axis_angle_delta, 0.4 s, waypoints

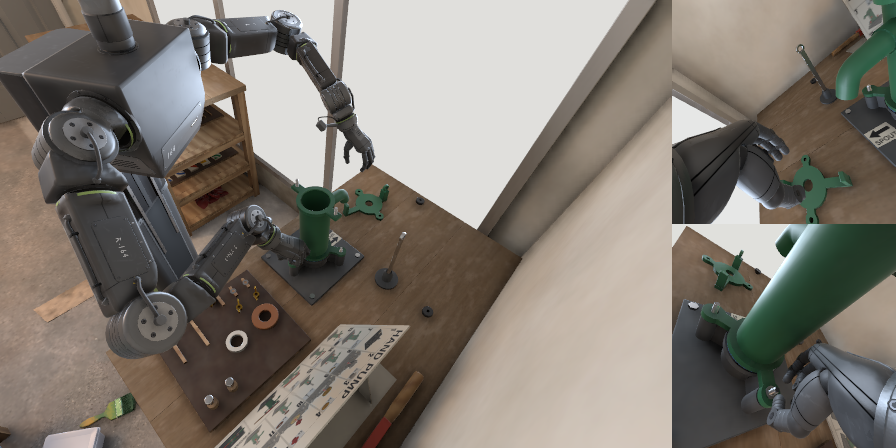R 397 -102 88, 2 -1 -100, 98 21 1, 9, tips 15 24 91, 14 55 92, 6 37 62, -8 34 55, -18 33 50. L 523 200 201, 0 0 -100, -90 43 0, 41, tips 13 -12 104, 18 -66 105, 4 -66 105, -11 -67 102, -23 -69 92. Base. Camera 527 -575 839, -3 64 -77, 99 14 7

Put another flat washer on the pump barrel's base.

right position: -8.0 -5.0 0.4; rotation: 0.00 0.04 1.00 18.5; thumb: 0.0 0.0 0.0; index: 0.0 0.0 0.0; middle: 0.0 0.0 0.0; ring: 0.0 -0.1 0.0; little: 0.0 0.0 0.0
left position: 0.0 0.0 0.0; gripper: 4.2; thumb: 0.0 0.1 0.0; index: 0.0 0.0 0.0; middle: 0.0 0.0 0.0; ring: 0.0 0.0 0.0; little: 0.0 -0.1 0.0
